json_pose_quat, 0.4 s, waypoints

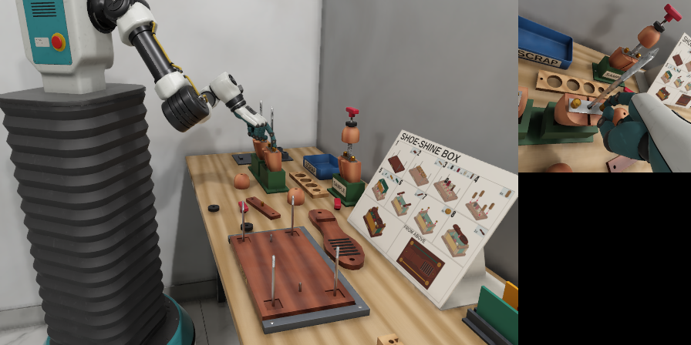R 269 -453 158, 1 3 -100, 9 -100 -3, 0, tips 33 78 95, 28 112 120, 5 41 63, -10 38 59, -22 37 54. Base. Camera -1015 -950 536, 88 33 -33, 35 -94 -1
{"arm": {"position": [0.269, -0.453, 0.158], "rotation": [0.016, -0.999, -0.045, -0.008], "gripper": 0.000, "thumb": [0.033, 0.078, 0.095], "index": [0.028, 0.112, 0.120], "middle": [0.005, 0.041, 0.063], "ring": [-0.010, 0.038, 0.059], "little": [-0.022, 0.037, 0.054]}, "base": [0.000, 0.000, 0.000]}

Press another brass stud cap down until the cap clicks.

{"arm": {"position": [0.268, -0.454, 0.170], "rotation": [0.046, -0.998, -0.044, 0.004], "index": [0.030, 0.107, 0.123], "middle": [0.005, 0.040, 0.064], "ring": [-0.010, 0.037, 0.059], "little": [-0.022, 0.038, 0.055]}}
